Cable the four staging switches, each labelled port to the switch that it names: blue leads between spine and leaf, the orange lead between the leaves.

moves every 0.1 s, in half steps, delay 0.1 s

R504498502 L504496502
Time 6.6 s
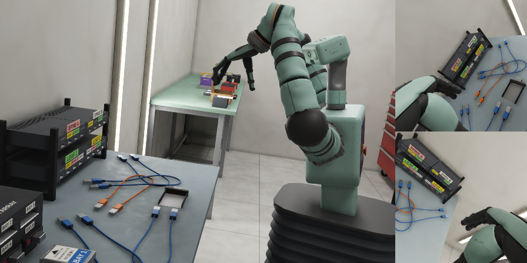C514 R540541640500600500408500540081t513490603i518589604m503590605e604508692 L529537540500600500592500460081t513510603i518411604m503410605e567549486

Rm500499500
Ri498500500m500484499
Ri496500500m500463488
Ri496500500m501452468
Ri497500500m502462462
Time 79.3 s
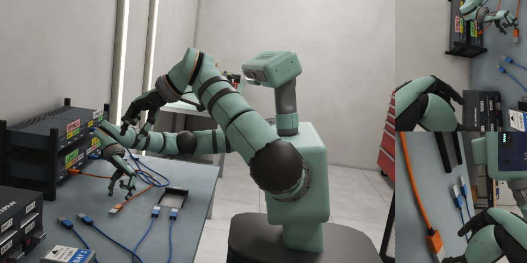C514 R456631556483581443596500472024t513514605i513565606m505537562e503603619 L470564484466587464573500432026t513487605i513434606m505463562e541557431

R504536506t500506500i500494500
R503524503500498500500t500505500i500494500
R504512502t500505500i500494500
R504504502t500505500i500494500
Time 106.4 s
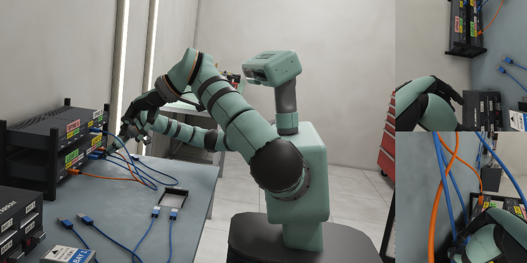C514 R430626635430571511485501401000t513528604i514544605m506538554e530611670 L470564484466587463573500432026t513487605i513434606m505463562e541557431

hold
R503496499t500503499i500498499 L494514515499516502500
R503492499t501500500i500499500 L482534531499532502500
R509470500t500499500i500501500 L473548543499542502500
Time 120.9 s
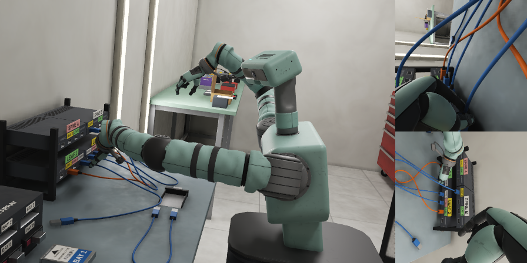C514 R496564656478587545410500456026t513512604i513566605m505536562e579558685 L425626605442581509485500401000t513469604i514453606m505463557e486583518

Lm500500502
hold
Lt500501500i500501499
L502496496t500507501i499493500m500500502
L503482497t500515501i499484500m500500503
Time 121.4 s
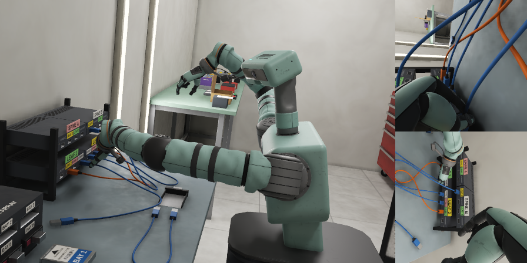C514 R496564656478587545410500456026t513512604i513566605m505536562e579558685 L425626605442581509485500401000t513470604i514453606m505463559e486583518

L512456497t500517500i499482500m500500502
L519432495500496500500m500500502
L522414494499488497500
L523400493499484497500i500497500
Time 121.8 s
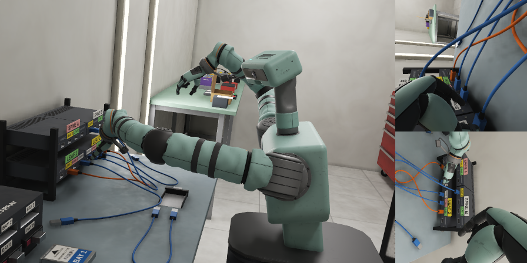C514 R496564656478587545410500456026t513512604i513566605m505536562e579558685 L428616605442581508488500401023t513486605i513436606m505463562e486578516

L527396488501482498500e511426494
R496498485500498500500 L528402475501480498500e514424482
R483504460502490501500 L531412454499480497500
R470510434504482502500 L531430435499482497500
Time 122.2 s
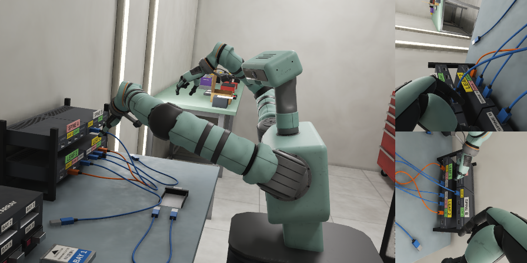C514 R495565654477587545411500454026t513512604i513566605m505536562e577559686 L433594601443582499502500400026t513487604i513434606m505463563e489561513

R461512415503476503500 L531448420501482498500
R455514404503472503500 L532462407502480496500
R454512401505472504500 L532472402500480496500
R455514404505472504500 L532476402499482497500e525468422
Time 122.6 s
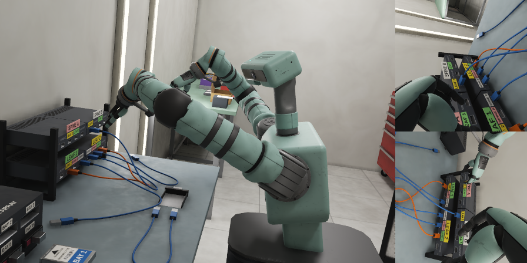C514 R485568636468585542421500439026t513512604i513566605m505536562e558563685 L440584583445583492517501401026t513487604i513434606m505463563e492549497

R455514404503470503500 L530478402499482497500e532470422
R456514405503470503500 L532478402500480496500
R454516406502472505500 L530480400500480496500
R454516406502472505500 L530478402499480497500
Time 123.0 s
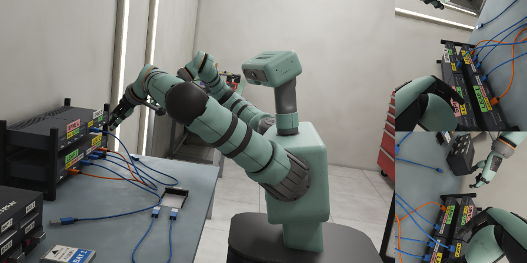C514 R474572614457583536436501423026t513512604i513566605m505536562e537567677 L447579561448584484531501405026t513487604i513434606m505463563e499542479

R454516406502472505500 L530478402499480497500
R454514406502472505500 L530478402499482497500
R454514406502472505500 L530480402500482496500
R453514408500472504500e440542428 L532478402500480496500
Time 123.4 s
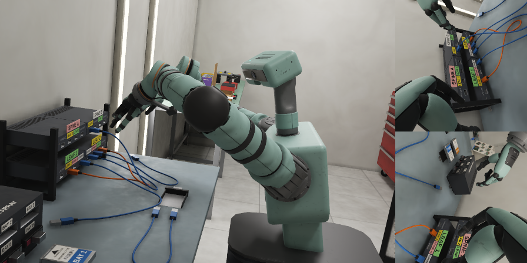C514 R464575596449581529452501412026t513512604i513566605m505536562e520572664 L452576542451584478543501410026t513487604i513434606m505463563e509541462

R453516408499470506500 L532478402499480497500
R454516410501470507500 L529478404499480497500
R454516410499472506500 L529478404499480497500
R452516409499472506500 L531476404499480497500
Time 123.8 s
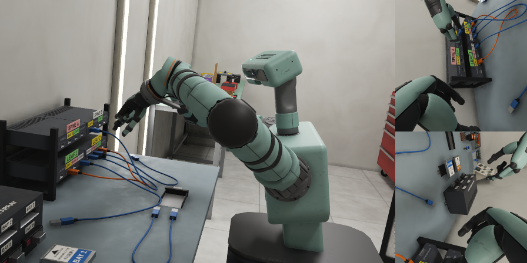C514 R452580572441579516475501403026t513512604i513566605m505536562e508579647 L459571518457586471557501418026t513487604i513434606m505463563e521543447

R452514409499472506500 L531476404499480497500
R451514411499472506500 L530478406499482497500
R451514411499472506500 L529478408499482497500
R452518414499472508500 L525480417499484497500
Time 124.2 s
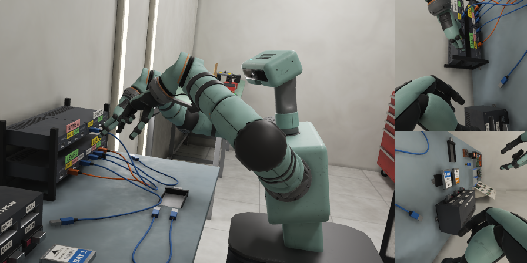C514 R441584550436577503496501400026t513512604i513566605m505536562e502583628 L466567496463586466568501427026t513487604i513434606m505463563e534550436

R453524416497472507500 L520482434499490497500
R455538424498472506500 L517486457
R464560438498472506500 L510492482498498499500
R474580458497472507500
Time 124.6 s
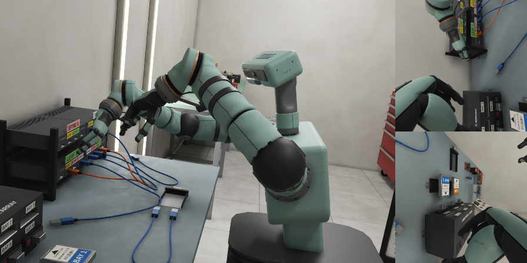C514 R431592531435575488518500402026t513512604i513566605m505536562e501584608 L470564483466587464573500432026t513487604i513434606m505463563e542556431

R486596483497474507500
R494604499498474506500
R498602506498472506500
R502592505498476504500
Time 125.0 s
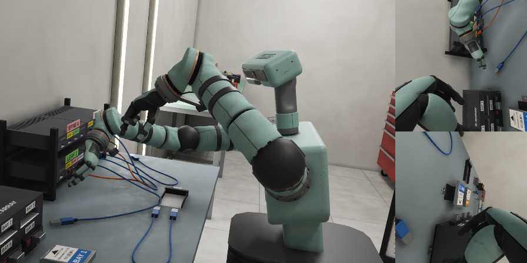C514 R428611526436572475536500407026t513512604i513566605m505536562e503594599 L470564483466587463573500432026t513487604i513434606m505463563e542556431

R505574504499486502500
R505548504499494502500
R505518504
hold
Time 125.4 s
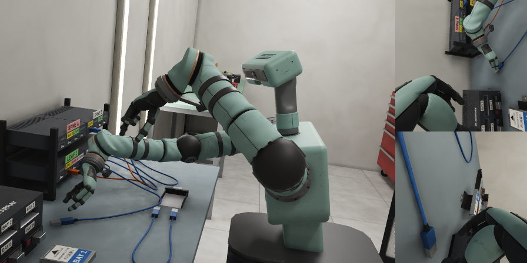C514 R427629526438571466548500412026t513512604i513566605m505536562e505600596 L470564483466587463573500432026t513487604i513434606m505463563e542556431

hold
hold
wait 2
R505494504 L502496505
hold
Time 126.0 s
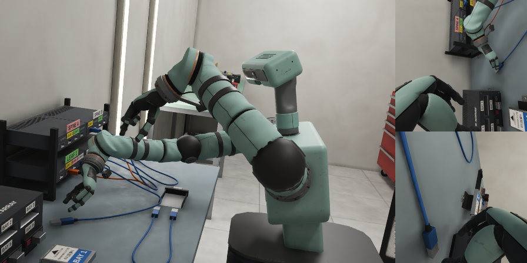C514 R427629526438571466548500412026t513512604i513566605m505536562e505601596 L470564483466587463573500432026t513487604i513434606m505463563e542556431

R505496504
hold
hold
R507516503t500505500i500496500
R509534504500498500500t500506500i500495500
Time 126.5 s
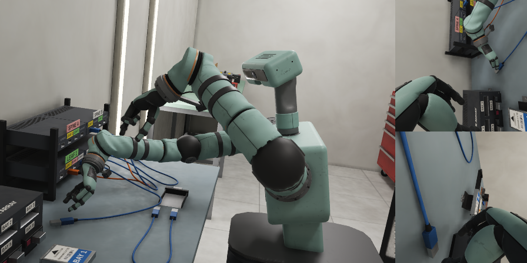C514 R427629526438571466547500412026t513512604i513566605m505536562e505601596 L470564484466587463573500432026t513487604i513434606m505463563e542556431

R507538503e502508496
R506536502t500504500i500496500e502502496
R505524504t500504500i500496500e501500494
R505512504e501498494
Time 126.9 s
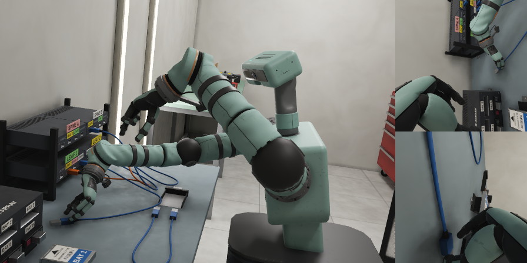C514 R428637526438571466548500412018t513518604i513561605m506536562e505604597 L470564484466587463573500432026t513487604i513434606m505463563e542556431

Rt500503500i500496500e501496494
Rt500504500i500496500
R506496502
Rt500504500i500496500
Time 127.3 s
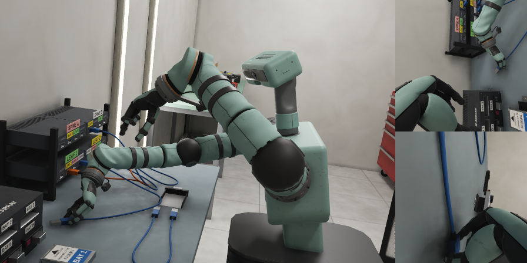C514 R428639526438571466548500412013t513521604i513557605m506536562e505604596 L470564484466587463573500432026t513487604i513434606m505463563e542556431

Rt499504500i500496500
Ri500496500
Rt500501500i500499500
Rt501507498i501493498m500500499
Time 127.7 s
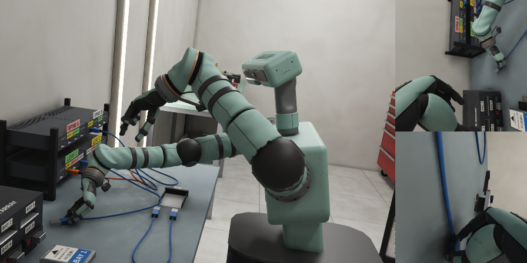C514 R428639526438571466548500412008t513524605i513554605m506536562e505604596 L470564484466587463573500432026t513487604i513434606m505463563e542556431

Rt502513495i502487495m500500497
Rt502515495i503485495
Rt502516495i503485495m500500497
Rt501515495m500500497
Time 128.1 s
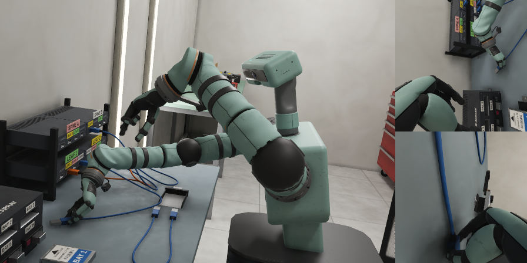C514 R428639526438571466548500412006t513526604i513552605m506536560e505604596 L470564484466587463573500432026t513487604i513434606m505463563e542556431

hold
R506492502m500500497
R506466502500502500500
R506436502500504500500
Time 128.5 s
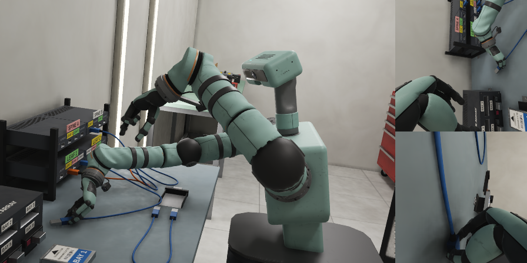C514 R428639526438571466548500412006t513526604i514552605m506537557e505604596 L470564484466587463573500432026t513487604i513434606m505463563e542556431

R507412503500506500500m500500498
R506396502499510502500
R506390501499512502500
R506390501500512500500t502515495m500501498
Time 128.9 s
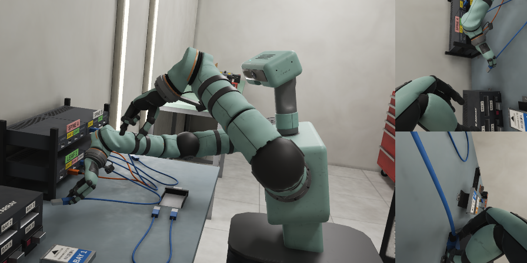C514 R428622527436571469543500410006t513526604i514552605m506537555e503598601 L470564484466587463573500432026t513487604i513434606m505463563e542556431

R506392507500512500500e493436506
R506394516500512500500e494438513
R510406542498512499500e494458534
R514424567497512501500e494476563
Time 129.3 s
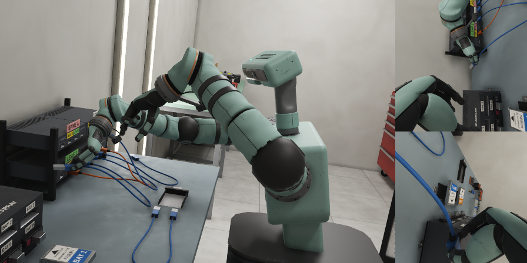C514 R428598528434571476535501406006t513526604i514552605m506538553e501585604 L470564484466587463573500432026t513487604i513434606m505463563e542556431

R516452588499510502500
R519478602500510500500
R519492606500512500500t503515495
R519498606500512500500
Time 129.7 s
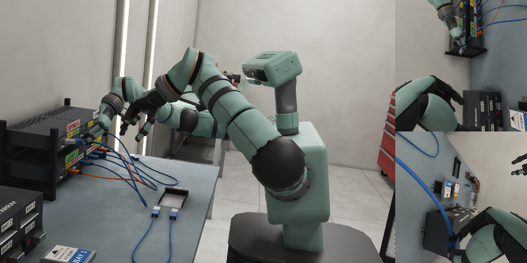C514 R431587546431570481526500404006t513526604i514553605m506538553e501583623 L470564484466587463573500432026t513487604i513434606m505463563e542556431

R519500606501512498500
R519500606501510498500
R519498606500510500500
R519498606500512500500
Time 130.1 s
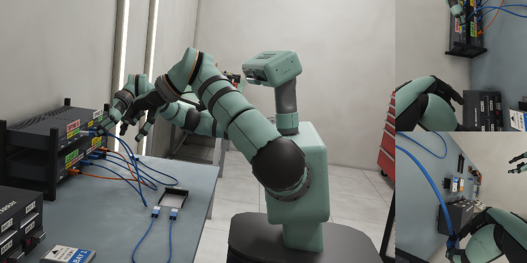C514 R435587569430570488517500401006t514526604i514552605m506538553e506587643 L470564484466587463573500432026t513487604i513434606m505463563e542556431

R519500606501512498500
R518500608501512498500
R518500608498512499500
R519500606500512500500
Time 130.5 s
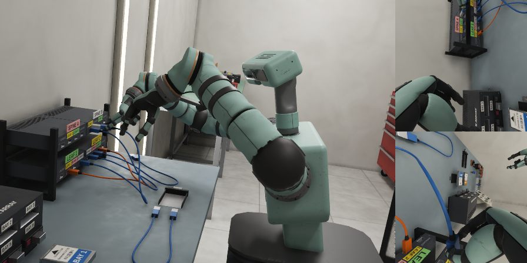C514 R439587593429570495508500400006t514526604i514552605m506538553e515589659 L470564484466587463573500432026t513487604i513434606m505463563e542556431

R517498606501512498500
R517498606501512498500
R517498606500512500500
R517500606500512500500
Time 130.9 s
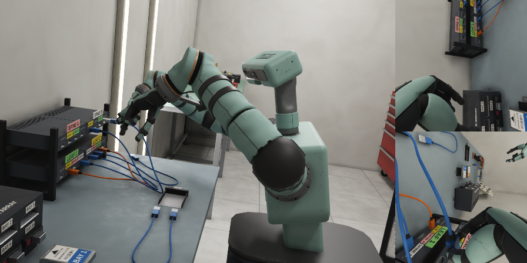C514 R443587616429571501499500400006t515526604i514552605m506538553e526589671 L470564484466587463573500432026t513487604i513434606m505463563e542556431

R512506603500512500500
R501516598500512500500
R480534576501510498500
R464548552503510499500
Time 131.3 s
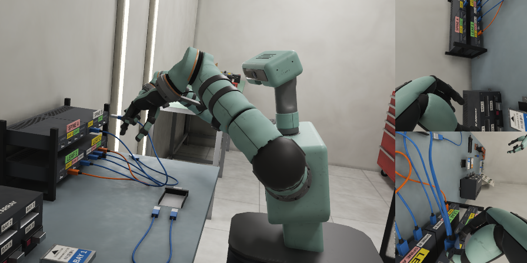C514 R444590640429570507490499401006t515526604i514553605m506538553e537591679 L470564484466587463573500432026t513487604i513434606m505463563e542556431

R462546527
R472534510
R487516501
hold
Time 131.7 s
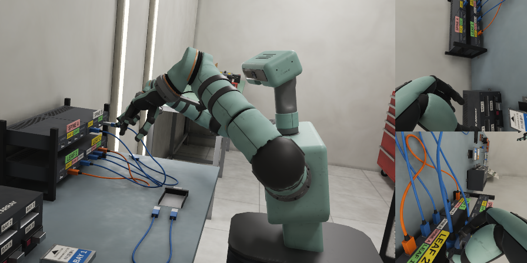C514 R437600647430571510486500401006t515526604i514553605m506538553e534595677 L470564484466587463573500432026t513487604i513434606m505463563e542556431

hold
hold
hold
hold
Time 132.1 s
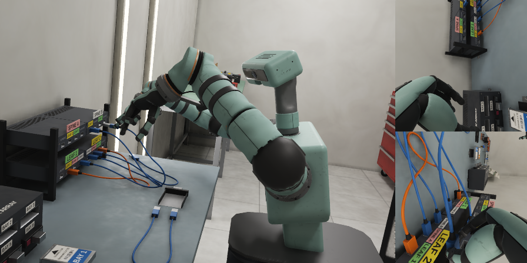C514 R436600647430571511485500401006t515526604i514553605m506538553e534596677 L470564484466587463573500432026t513487604i513434606m505463563e542556431

R501498498
R499498497
R501496498
hold
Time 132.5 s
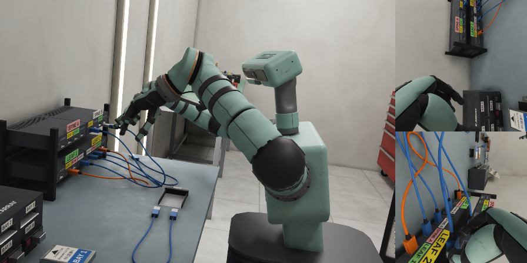C514 R436600647430571511485500401006t515526604i514553605m506538553e533596676 L470564484466587463573500432026t513487604i513434606m505463563e542556431

R503496499
Rt501514496i501484494
R500496500
R496494500
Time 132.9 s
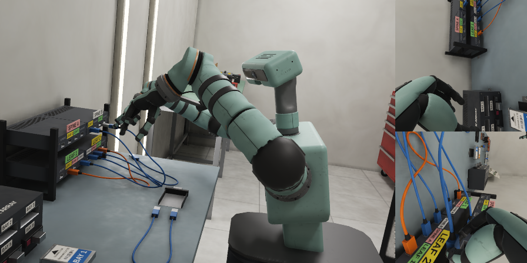C514 R436600647430571511485500401006t515526604i513552605m506538553e533596676 L470564484466587463573500432026t513487604i513434606m505463563e542556431

R491494500
R489496500
R488496502
R487496505
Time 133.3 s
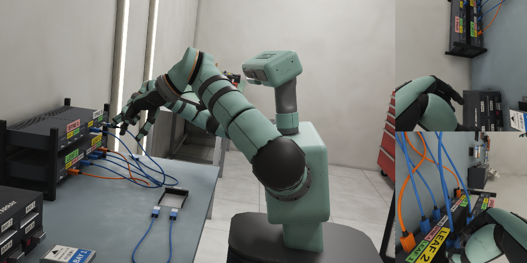C514 R433600647430571510485500401006t516526604i513552605m506537553e531595675 L470564484466587463573500432026t513487604i513434606m505463563e542556431

R484494506
R482494505
R482496505t499514495
hold
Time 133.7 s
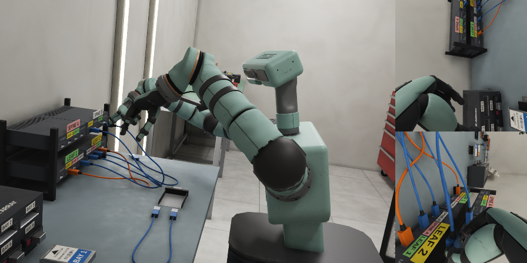C514 R430599648430571510486500401006t517526604i513552605m506538553e528595672 L470564484466587463573500432026t513487604i513434606m505463563e542556431

hold
Rt497514495
R497500503
hold
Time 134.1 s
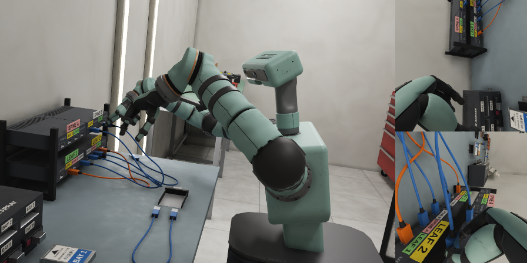C514 R428599648430571510486500401006t516526604i513552605m506538553e527594671 L470564484466587463573500432026t513487604i513434606m505463563e542556431

Rt497513496i503486495
R504498502t499506498i501493498
R506498501t501500500i500501500
R511498500t501499500
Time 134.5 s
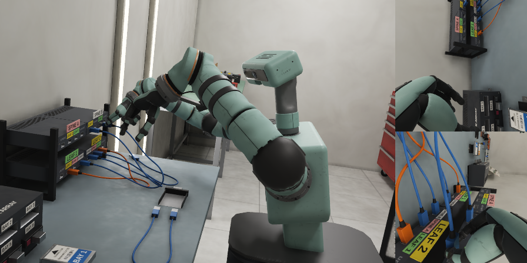C514 R428599648430571511485500401007t516526604i513553605m506538553e527594671 L470564484466587463573500432026t513487604i513434606m505463563e542556431

R518498499t501498500i500501500
R517498496t500498500i500501500
R510496498t500497500i500502500
Ri500503500
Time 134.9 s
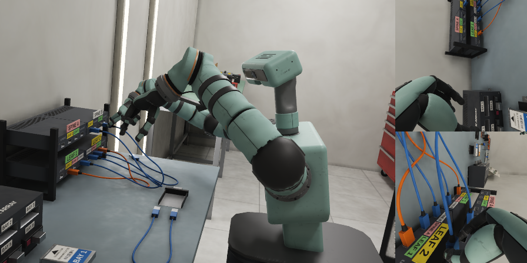C514 R431600648430571511485500401010t516524604i513555605m506538553e529595673 L470564484466587463573500432026t513487604i513434606m505463563e542556431

R502498501i500502500
hold
hold
Ri500499500
R504496502
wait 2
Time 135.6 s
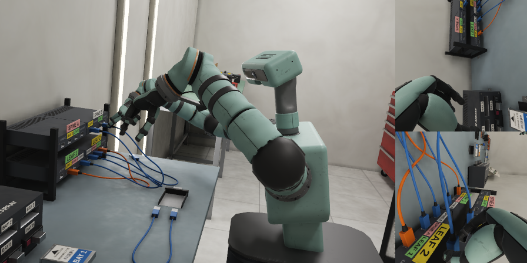C514 R431600648430571511485500401013t516522604i513558605m506538553e529595673 L470564484466587463573500432026t513487604i513434606m505463563e542556431

R521504496t496500500m500499504
R536510492t496504500m500499510
R526506496t497504500 L504496502
R507500499
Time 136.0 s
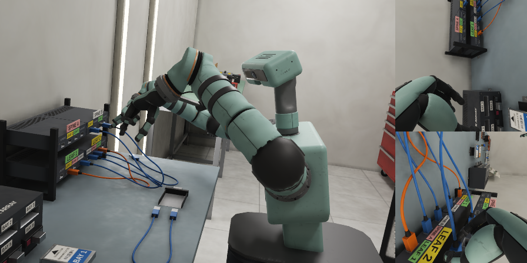C514 R435601647430571511485501401012t514522604i513557605m506536556e533596676 L470564484466587463573500432026t513487604i513434606m505463563e542556431

Rt500504500
R497498497
Rt500503500
R501496498t500503500
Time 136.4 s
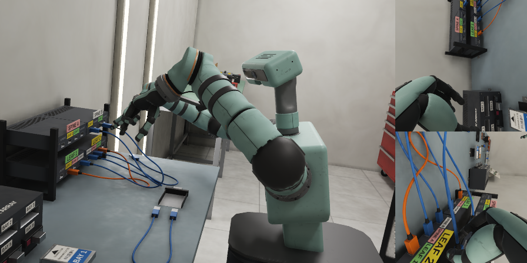C514 R435602647430571511485500401007t513527604i513557605m506536562e533597676 L470564484466587463573500432026t513487604i513434606m505463563e542556431

R497494501t500502499i500495499m500500499
R494494504t500501500i500497500m499500500
R491492505t500501500i500495500
R491492505t499497501
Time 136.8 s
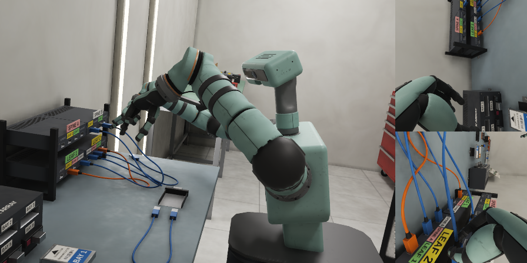C514 R434601647430571511485500401003t513530604i513554605m506536562e532596675 L470564484466587463573500432026t513487604i513434606m505463563e542556431

R493494506i500495500
Ri500494500
Rt500504499i500496499
Rt501508498i501494498m501500497
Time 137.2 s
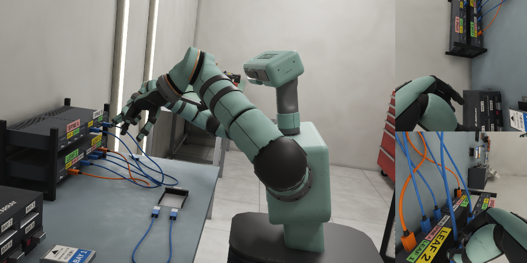C514 R433600647430571510486500401005t513527605i513552606m505536562e531596674 L470564484466587463573500432026t513487604i513434606m505463563e542556431

hold
R498500504i500495498m500500498
R506500502t500500499i499500499
R508498501t499493500i498506500m500500502
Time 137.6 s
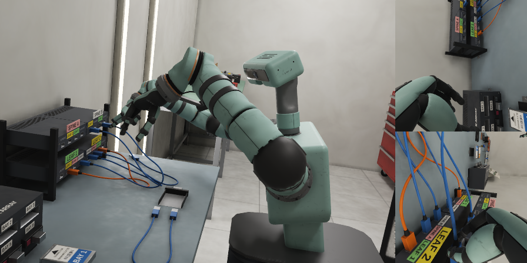C514 R433600647430571510486500401002t513529604i514552605m506536560e531596674 L470564484466587463573500432026t513487604i513434606m505463563e541556431

Rt499490500i499508500
R506496501t499490501i499508501
Rt500494500i499507500m500500501
Ri500503500
